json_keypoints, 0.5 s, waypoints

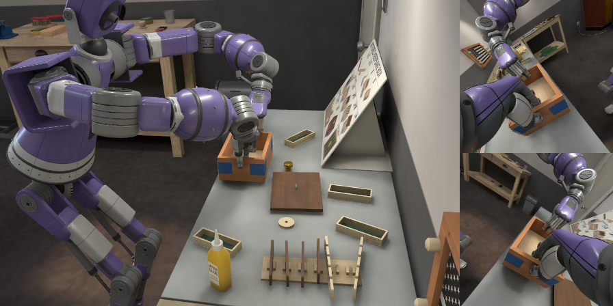R 514 -74 928, -8 4 -100, 0 100 4, 4, tips 16 38 124, 25 57 126, 6 57 126, -11 43 56. L 513 96 928, -7 -4 -100, -1 100 -4, 4, tips 15 -37 124, 24 -56 126, 6 -56 125, -10 -42 56. Base. Camera 743 -1107 1507, -22 86 -46, 98 21 -6
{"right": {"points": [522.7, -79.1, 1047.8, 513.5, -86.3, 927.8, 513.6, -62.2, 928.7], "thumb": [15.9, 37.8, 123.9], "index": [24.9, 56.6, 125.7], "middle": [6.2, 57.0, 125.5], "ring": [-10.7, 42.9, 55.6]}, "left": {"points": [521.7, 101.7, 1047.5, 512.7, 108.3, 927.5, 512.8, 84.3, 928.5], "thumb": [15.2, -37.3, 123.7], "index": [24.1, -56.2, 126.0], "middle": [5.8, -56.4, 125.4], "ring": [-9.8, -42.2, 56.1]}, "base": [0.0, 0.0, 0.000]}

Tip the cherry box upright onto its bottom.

{"right": {"points": [523.4, -78.9, 1038.2, 514.4, -84.2, 918.3, 514.4, -64.2, 919.0], "thumb": [16.4, 40.8, 122.9], "index": [24.3, 55.2, 125.2], "middle": [6.2, 55.6, 125.0], "ring": [-10.2, 42.5, 55.8]}, "left": {"points": [521.8, 102.8, 1038.6, 513.1, 107.8, 918.6, 513.2, 87.9, 919.5], "thumb": [15.7, -40.3, 122.7], "index": [23.6, -54.3, 125.0], "middle": [6.0, -54.9, 124.4], "ring": [-9.8, -42.3, 56.0]}, "base": [0.0, -0.1, 0.000]}
